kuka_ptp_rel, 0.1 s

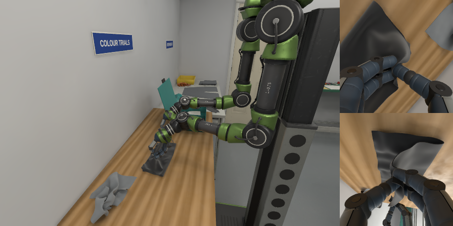R joints -4 -7 95 -137 39 -14, 513 -69 949, 14 56 -82, -97 -8 -22, 0, tips 0 -2 144, 12 4 147, -12 5 147. L joints -25 -7 95 -61 -58 -100, 523 148 941, 38 16 -91, 76 50 41, 0, tips 0 4 142, 12 -8 145, -12 -8 145. Torso joints 799. Base. Camera 290 879 1494, 19 -90 -38, -98 -20 0

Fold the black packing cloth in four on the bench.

R: PTP_REL {A1 -0.28, A2 -0.69, A3 1.69, A4 -1.98, A5 1.50, A6 2.32}
L: PTP_REL {A1 0.22, A2 -0.78, A3 1.55, A4 1.77, A5 -0.29, A6 -1.56}
